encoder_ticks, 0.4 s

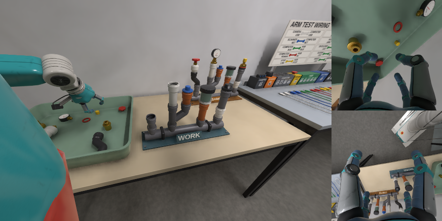R joints 107 40 -79 78 -69 95 151, 486 -99 462, 0 0 -100, 0 100 0, 126, tips 0 -73 123, 72 0 123, 0 72 123, -72 0 123. L joints -38 58 13 123 22 -71 -18, 237 618 142, 31 50 -81, -81 58 5, 56, tips 0 35 123, 35 0 123, 0 -35 123, -35 0 123. Torso joints 522. Base. Head 43 33. Camera 141 61 396, 61 57 -55, 68 -73 0
3266,2503,1154,2941,1263,3132,3771,126,0,-73,123,72,0,123,0,72,123,-72,0,123,1620,2707,2192,3445,2294,1241,1849,56,0,35,123,35,0,123,0,-35,123,-35,0,123,522,0,0,2048,2536,2426

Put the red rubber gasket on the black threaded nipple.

3266,2503,1154,2941,1263,3132,3771,126,0,-73,123,72,0,123,0,72,123,-72,0,123,1638,2736,2257,3276,2528,1259,1793,56,0,34,123,35,0,123,0,-35,123,-34,0,123,522,0,0,2048,2536,2426
